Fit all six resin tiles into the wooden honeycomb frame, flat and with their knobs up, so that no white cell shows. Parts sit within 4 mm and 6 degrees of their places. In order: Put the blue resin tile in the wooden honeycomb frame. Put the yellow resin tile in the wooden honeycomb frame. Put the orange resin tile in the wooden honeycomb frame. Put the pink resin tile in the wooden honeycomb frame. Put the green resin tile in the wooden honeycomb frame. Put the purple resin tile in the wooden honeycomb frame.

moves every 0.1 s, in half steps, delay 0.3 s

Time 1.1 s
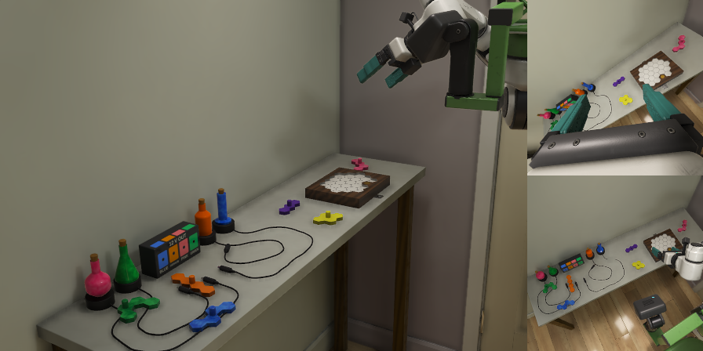C520 R565577632441566547576526559094e651564665

hold
B502501501
B508503502
B515506504
B523510506
B529512508
B533514510
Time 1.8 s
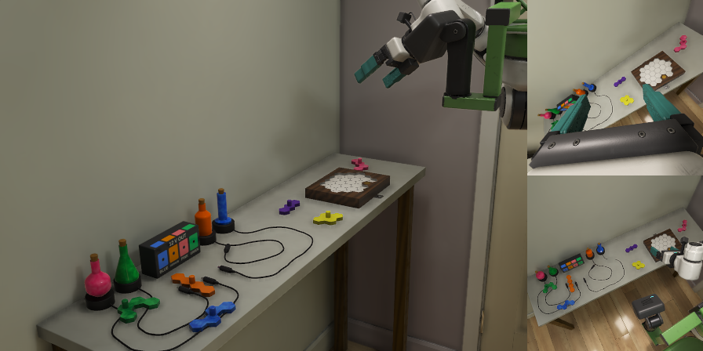C520 R563577632441566546576526559094e649564665

B536515511
B538516511
B538516511
B536515510
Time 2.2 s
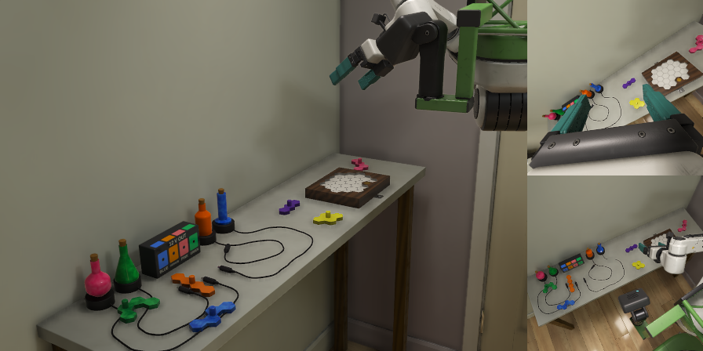C520 R546577629440566545574526562094e633564664

B532514509
B527512508
B521509506
B515506504
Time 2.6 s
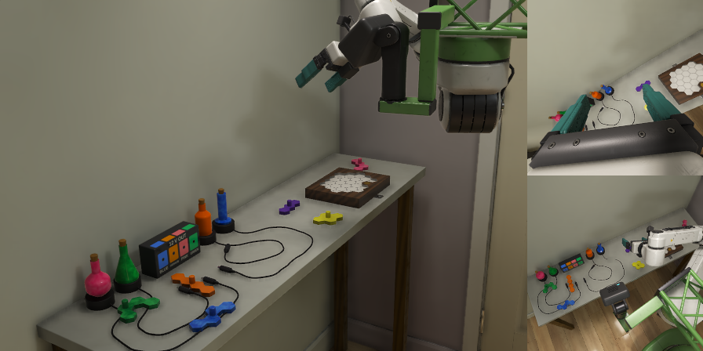C520 R525577625438566543572526564094e611564663

hold
hold
R503498500
hold
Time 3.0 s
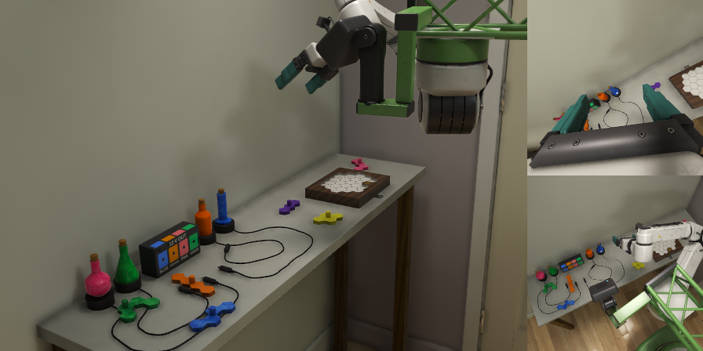C520 R515577623438566542571526565094e598564662

hold
hold
R494510487499498499460e500482497
R488522471499494496460e493468495
R482538449499488493460e462474493
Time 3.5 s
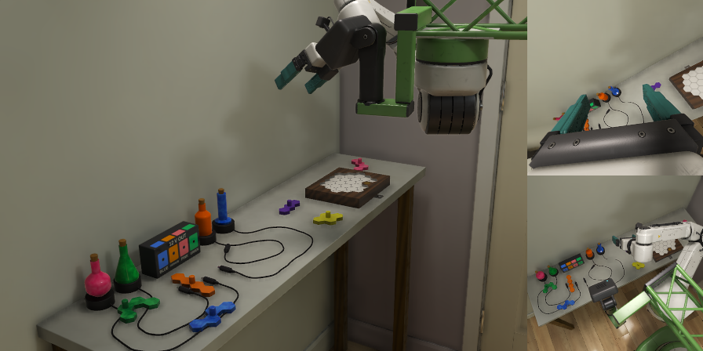C520 R515577623438566542571526565094e598564662

R474552432498484491500e431488494
R467560420498482489460
R464564414497482487466
R466566413497482487500
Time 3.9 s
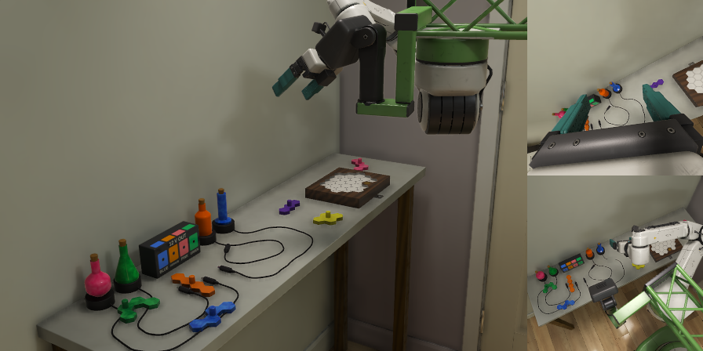C520 R512583615438569538568524569084e590559661

R466566413498482489500
R466564413499480487500
R466566413499480487500
R467566414499482487500
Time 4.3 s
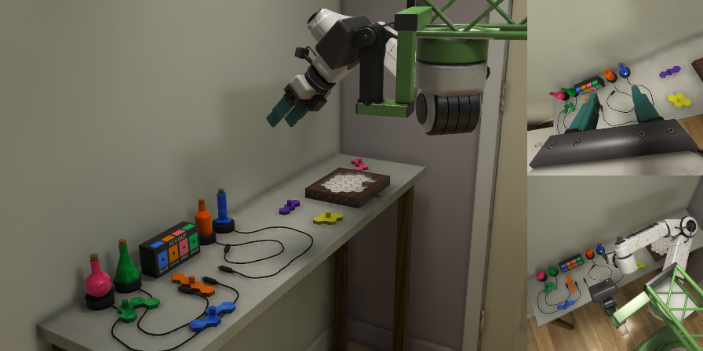C520 R505595600439574529562521576053e573559658

R466564413499482487500
R466564413499482487500
R467566414499482487500
R467564414499482487500
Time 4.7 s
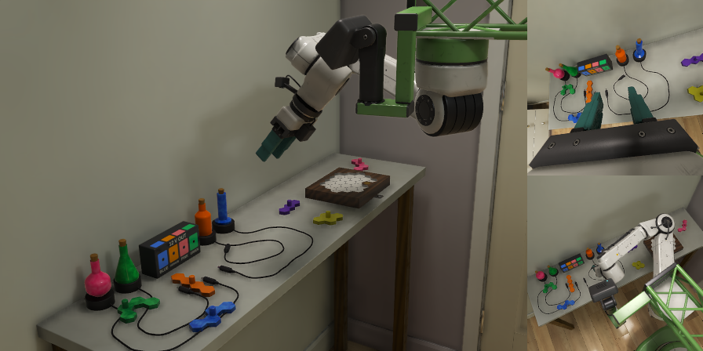C520 R498610582443579521553515584046e549562650

R467564414501482489500
R467564414501482489500
R468564416502482487500
R467564417502482487500
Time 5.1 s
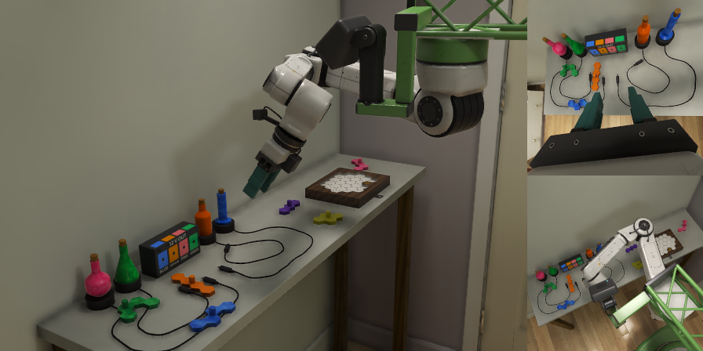C520 R489625561450585513541510590046e526572633

R465564416501482489500
R465564416501484489500
R468564416502484487500
R469562420504484489500
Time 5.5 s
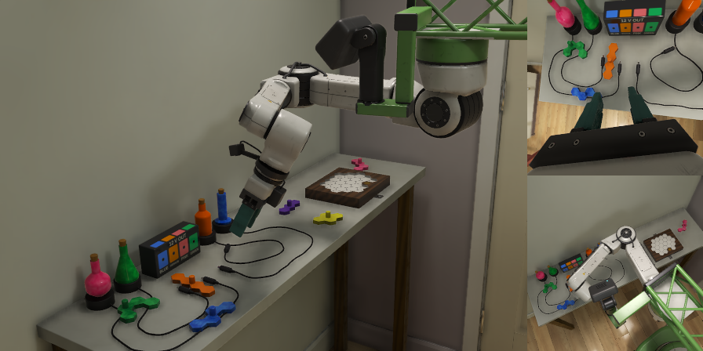C520 R483638546455589509531506595046e517578622

R472558429503486492500
R480544448502490493500
R488530468502492496500
R495516486
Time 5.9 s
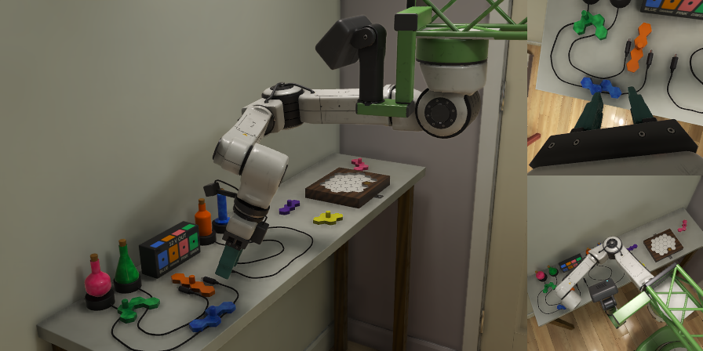C520 R476652528463593506520502598046e508586606

R499506496
hold
hold
hold
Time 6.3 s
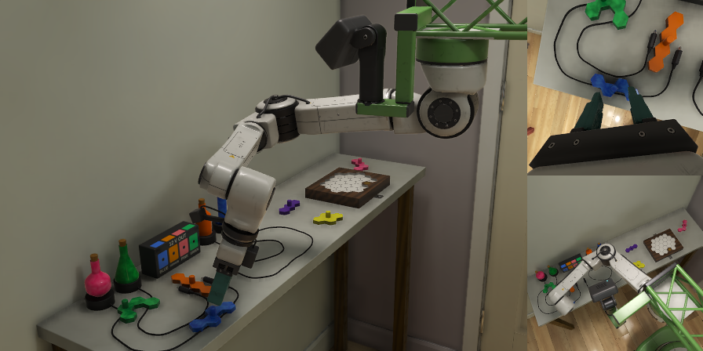C520 R473659520466594506514499599046e506591597

hold
R491508502500500500482
R483520502
R480526502
R484526500500500500476
R490524501
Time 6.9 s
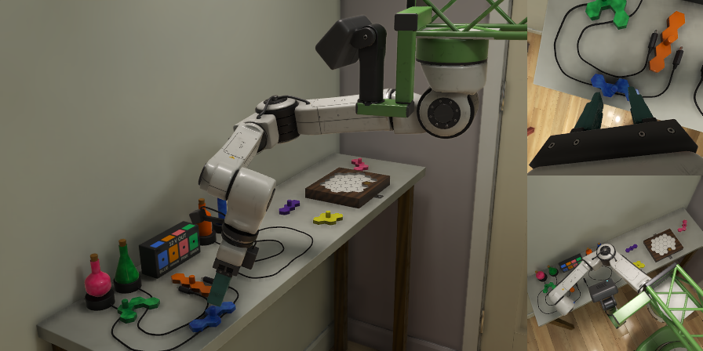C520 R472660520465594505514500599046e506591597

R494520500
R497512500
hold
hold
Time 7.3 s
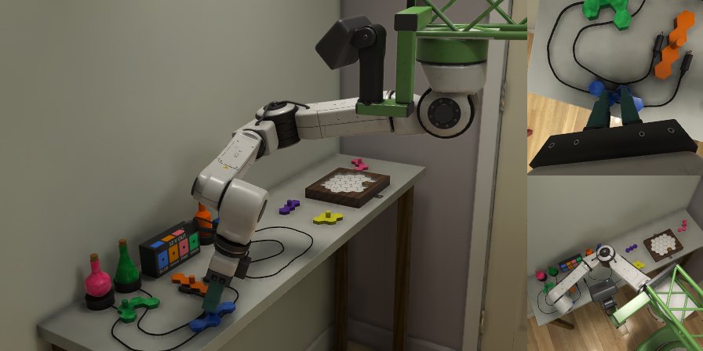C520 R468665521466594506514499599020e506594597

R500498500500500500480
hold
hold
hold
hold
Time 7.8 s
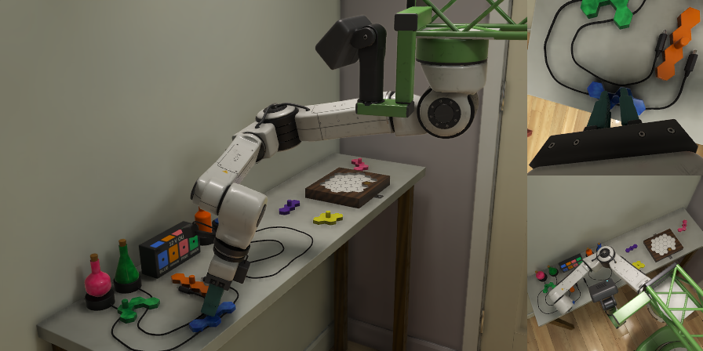C520 R468667521466594505514500599020e506595596

hold
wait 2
R500482500
R501464501
R505446514500502500500
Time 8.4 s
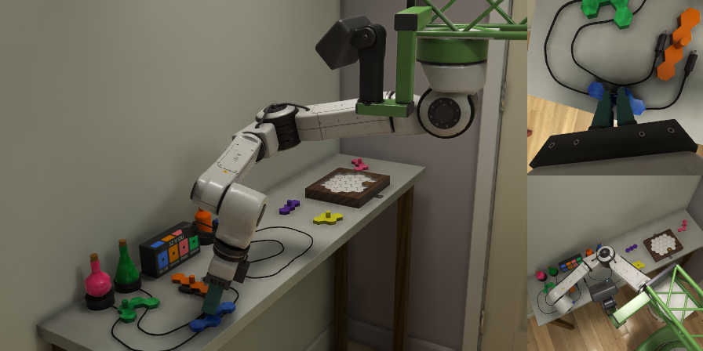C520 R468667521466594505514499599012e506595596

R512440532500504500500
R525454561500506500500
R535476584499508499500
R539490602500510500500
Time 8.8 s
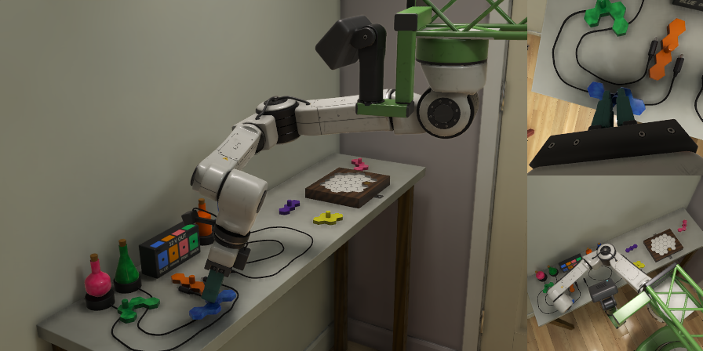C520 R469659523466594506515500599012e506591598

R542496605500510500500
R542500605501508499500
R542500605501510499500
R543500603500510500500
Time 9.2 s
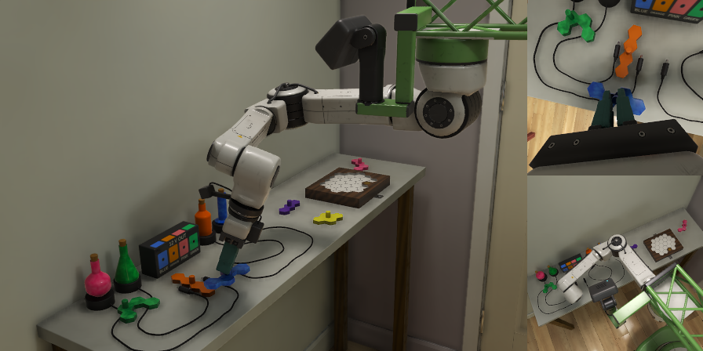C520 R476654541466594507521500598012e512587614

R545500602500510500500
R545500602501510499500
R545500602501510499500
R546500603500510500500
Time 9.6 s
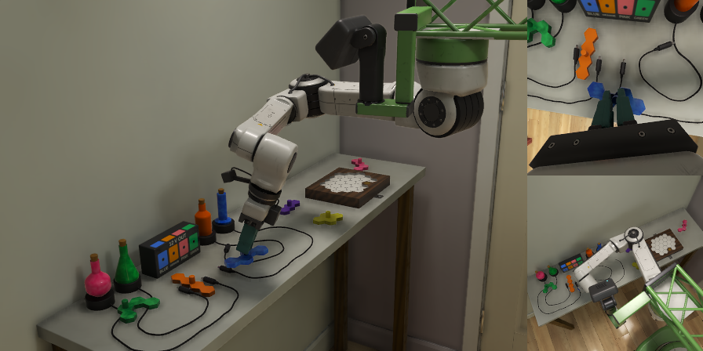C520 R487654565466594510529500596012e530585638

R546500603500510500500
R548498602500510500500
R548498602501510499500
R549500601501510499500
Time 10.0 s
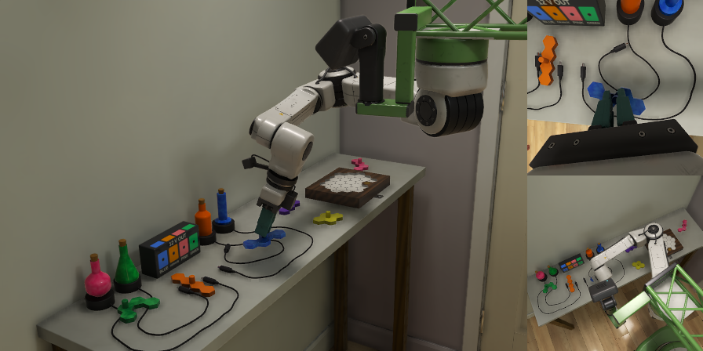C520 R495654584467594512535500594012e545583649

R551500599500510500500
R551498599500510500500e622474523
R552498601500510500500
R553500600501510499500
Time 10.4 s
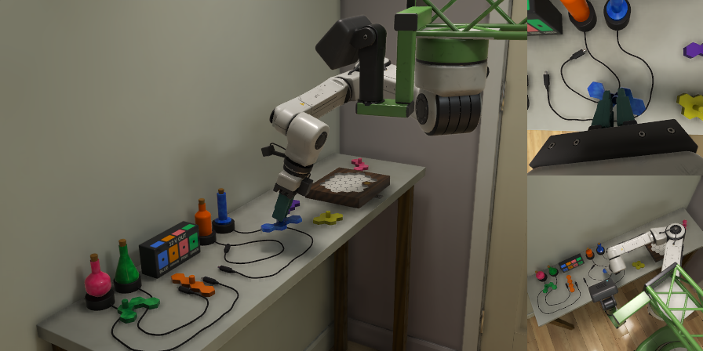C520 R506654606469594515541500591012e570580660

R555500598500510500500
R556500597500510500500
R559500594500510500500
R559500594500510500500
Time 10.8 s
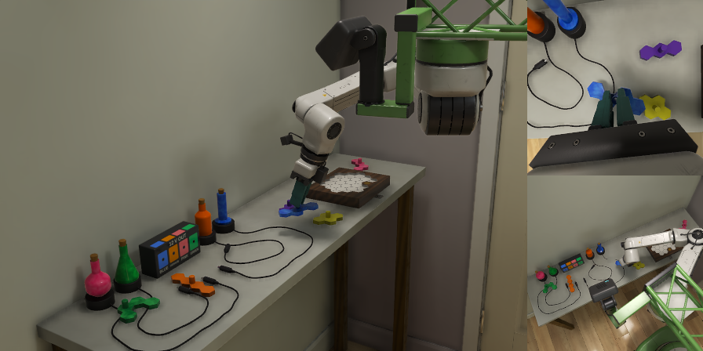C520 R517654627470594517548499588012e596575663

R562498594500510500500e591482473
R565498592501510499500e587480471
R568500589501510499500e577484469
R568500589500510500500
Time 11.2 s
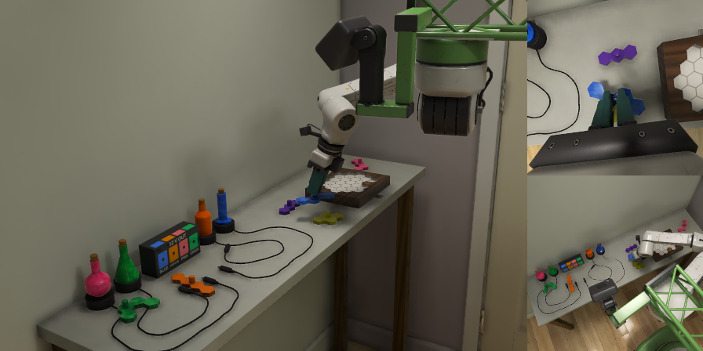C520 R530654647471594519554500584012e619573660

R568498589500510500500
R568500589501510501500
R567500588501510501500
R564500585500508500500
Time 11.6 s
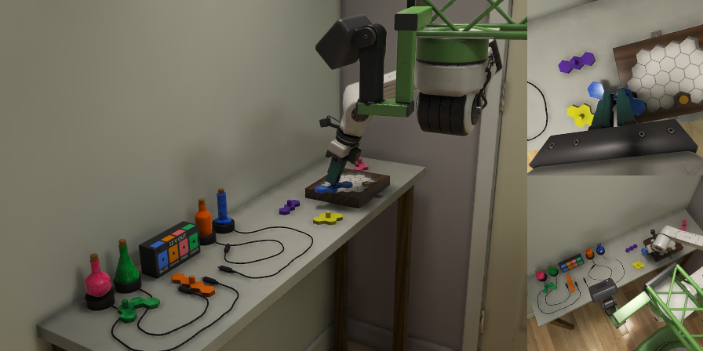C520 R546654668473594521561500579012e639569651

R558502577501508499500
R545506557501506499500
R529508536500504500500
R513506518
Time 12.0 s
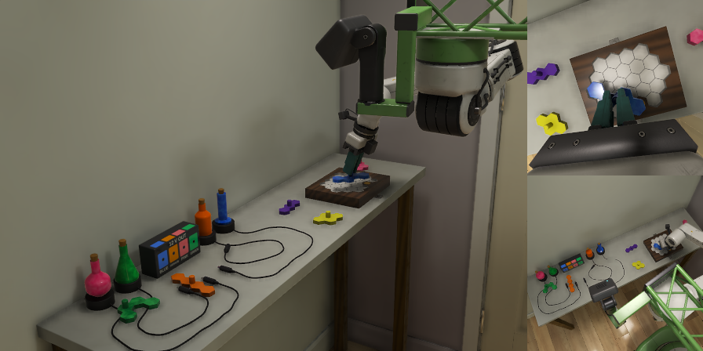C520 R558654684474594523565500576012e647570647

hold
R499500499
hold
R500500500
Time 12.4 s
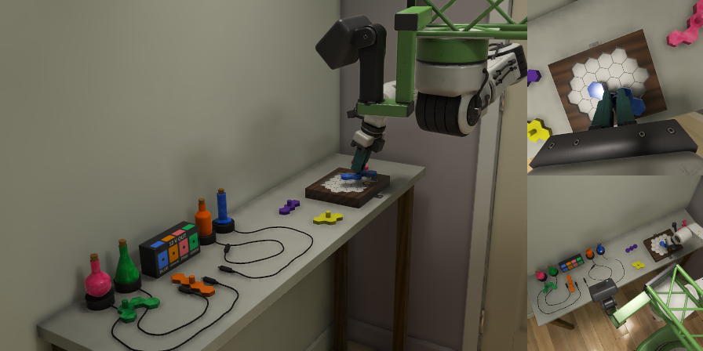C520 R564655691474594524567500574012e650572645

hold
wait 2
R500504500
R499508501
R499508501
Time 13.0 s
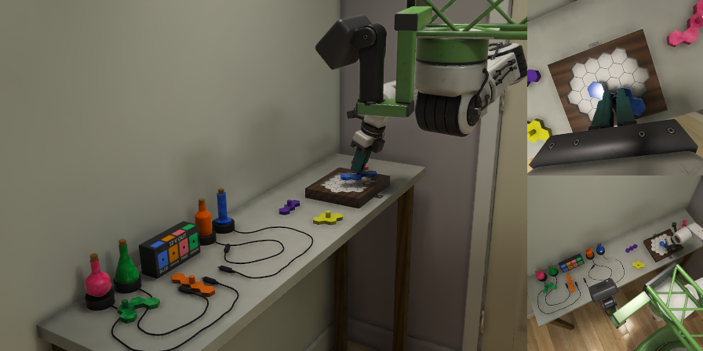C520 R564656691475594524567499574012e650572645

R501508501
R503510500
R500512500
R499512499
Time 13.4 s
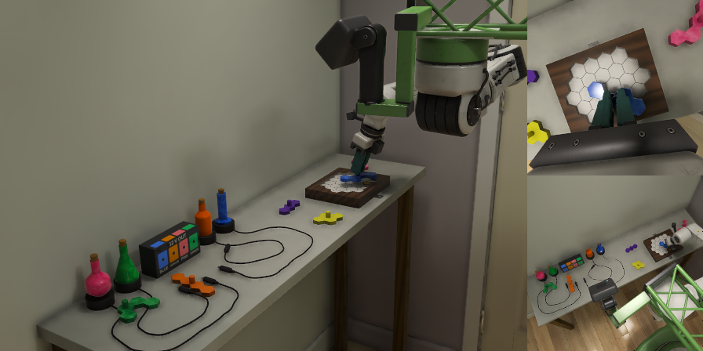C520 R564657691475594524567499574012e649573645

R501512499
R501510499
R504508499500502500500
R501506499
